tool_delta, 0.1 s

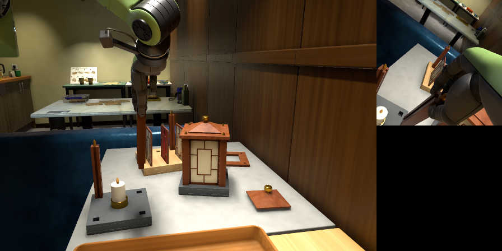R -109 110 600, -7 99 15, -24 -17 96, 15, tips 15 33 124, 24 62 125, 6 63 125, -10 42 56. Base. Camera 402, 0 25 97, 100 0 0

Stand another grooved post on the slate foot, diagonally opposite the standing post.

R503487539510497500486t502521492i498489496m500491496r500500501 B500500500
